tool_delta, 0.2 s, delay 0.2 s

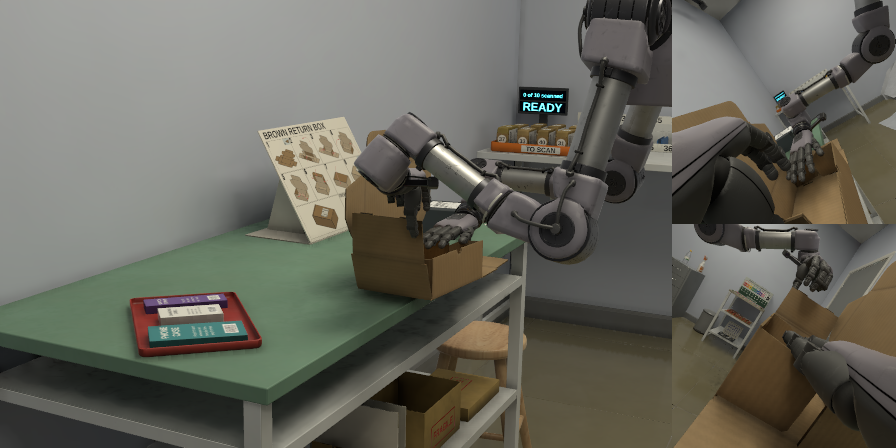R 252 517 2009, -19 88 -44, -53 -47 -71, 29, tips 55 104 74, 30 143 97, 5 154 102, -20 144 98, -44 121 87. L 154 359 1770, 19 89 42, -24 45 -86, 63, tips 15 -8 124, 24 -86 125, 5 -86 125, -11 -40 66, -27 -37 60. Base. Camera 1379, 0 21 98, 100 0 0

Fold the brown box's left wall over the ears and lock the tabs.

R504495508501501501502t502499501i500500500r500500500l500502495 L486557498500499501496t500496501i500502500m500502500r500500500l500500500 B500500500
